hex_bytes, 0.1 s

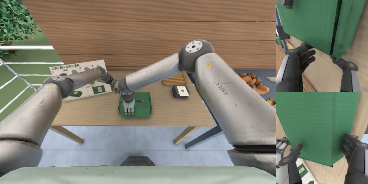R -64 597 390, -3 95 32, 3 32 -95, 113, tips 0 -65 145, 23 65 145, 0 65 146, -23 65 146. L -101 634 556, 66 75 0, -75 66 0, 36, tips 0 28 144, 23 -26 146, 0 -26 146, -23 -26 146. Base. Head 0 49. Camera 1463, 0 75 66, 100 0 0

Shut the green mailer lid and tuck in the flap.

7F88477A473180C8082408008008008008008008008008008007F37FF7FB804801800800800B71800800800800800800800800800800800800800800800800800
